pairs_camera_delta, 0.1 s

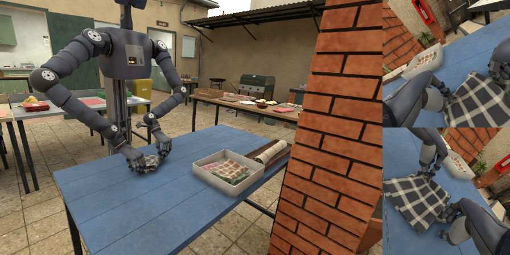R -270 205 948, -2 95 32, 99 5 -10, 28, tips 15 25 125, 21 69 126, 4 67 125, -13 66 121, -28 67 109. L -156 153 1047, -1 99 13, -85 -8 53, 0, tips 16 -36 125, 21 -50 126, 9 -51 127, -13 -47 121, -27 -49 109. Base. Camera 529, 4 -95 -32

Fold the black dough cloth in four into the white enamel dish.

R: position x=+0 y=+0 z=+0 grip=-3 thumb thumb_x=+0 thumb_y=+2 thumb_z=+0 index index_x=+0 index_y=-2 index_z=+0 middle middle_x=+0 middle_y=+0 middle_z=+0 ring ring_x=+0 ring_y=+1 ring_z=+0 little little_x=+0 little_y=+3 little_z=+0 | L: position x=+0 y=+0 z=+0 thumb thumb_x=+4 thumb_y=-42 thumb_z=-24 index index_x=-3 index_y=+23 index_z=-12 middle middle_x=-4 middle_y=+14 middle_z=-8 ring ring_x=+0 ring_y=-1 ring_z=+0 little little_x=+0 little_y=+0 little_z=+0 | base forward=+0 left=+0 turn_left=+0.0
